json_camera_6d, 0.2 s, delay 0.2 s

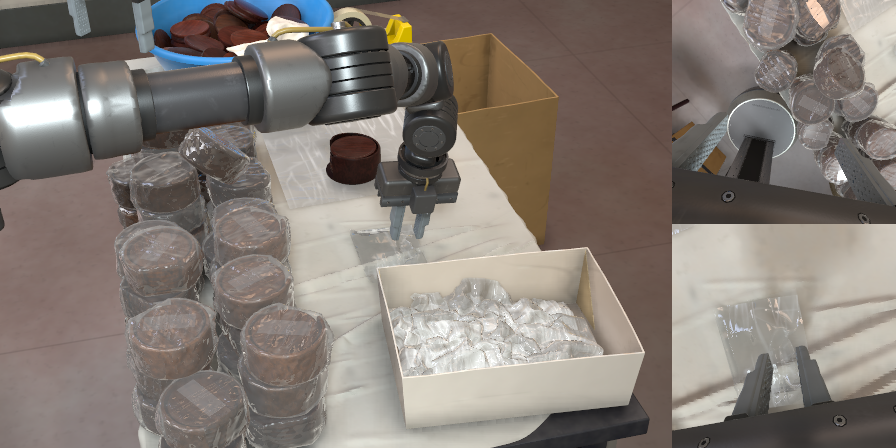R 106 8 1455, -10 70 71, 98 -6 20, 26. L -306 -262 1347, 4 82 57, 84 28 -47, 110. Camera 1617, -4 -82 -57
{"right": {"position": [0.106, 0.008, 1.455], "rotation": [-0.181, -0.712, 0.678, 0.978, -0.061, 0.198], "gripper": 0.026}, "left": {"position": [-0.306, -0.262, 1.347], "rotation": [0.544, -0.495, 0.678, 0.838, 0.282, -0.467], "gripper": 0.110}}

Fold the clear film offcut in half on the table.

{"right": {"position": [0.105, -0.003, 1.447], "rotation": [-0.181, -0.712, 0.679, 0.978, -0.060, 0.198], "gripper": 0.023}, "left": {"position": [-0.306, -0.262, 1.347], "rotation": [0.544, -0.495, 0.678, 0.838, 0.282, -0.467], "gripper": 0.110}}
